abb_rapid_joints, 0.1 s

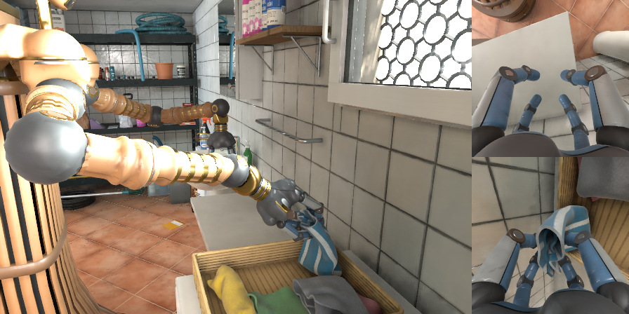R joints 89 88 -111 121 26 -39 -67, 703 -502 204, 80 -3 -60, -40 72 -56, 20, tips 0 -21 176, 19 2 174, 1 19 175, -20 -2 176. L joints 50 69 -85 109 72 -101 -9, 646 219 164, 0 0 -100, -42 91 0, 64, tips 0 42 179, 42 0 179, 0 -42 179, -42 0 179. Torso joints 359. Base. Camera 252 -1242 611, 29 92 -25, 95 -30 -1
T_ROB_R: MoveAbsJ [88.6,87.6,-111.0,121.3,26.0,-38.6,-66.7], vmax, fine, tool0;
T_ROB_R: g_MoveTo 20.4;
T_ROB_R: Set_thumb [0.0,-21.4,176.3];
T_ROB_R: Set_index [18.9,2.0,174.5];
T_ROB_R: Set_middle [0.9,18.6,174.5];
T_ROB_R: Set_ring [-19.6,-1.6,176.2];
T_ROB_L: MoveAbsJ [50.1,69.3,-85.0,108.8,71.7,-100.7,-8.9], vmax, fine, tool0;
T_ROB_L: g_MoveTo 64.2;
T_ROB_L: Set_thumb [0.0,41.8,179.1];
T_ROB_L: Set_index [41.9,-0.4,178.9];
T_ROB_L: Set_middle [0.3,-42.0,179.0];
T_ROB_L: Set_ring [-41.5,0.1,179.1];
Set_torso [359.4];
Set_base [0.0,0.0,0.0];

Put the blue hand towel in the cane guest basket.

T_ROB_R: MoveAbsJ [89.8,87.1,-112.1,122.5,24.9,-39.1,-66.8], vmax, fine, tool0;
T_ROB_R: g_MoveTo 5.4;
T_ROB_R: Set_thumb [0.0,-12.8,171.8];
T_ROB_R: Set_index [6.9,0.0,168.4];
T_ROB_R: Set_middle [-0.4,7.7,168.2];
T_ROB_R: Set_ring [-4.7,0.4,168.0];
T_ROB_L: g_MoveTo 64.5;
T_ROB_L: Set_thumb [0.0,41.6,179.0];
T_ROB_L: Set_index [41.6,-0.5,178.8];
T_ROB_L: Set_middle [0.9,-42.5,178.2];
T_ROB_L: Set_ring [-42.2,-0.2,179.5];
Set_base [-0.1,-0.1,0.0];
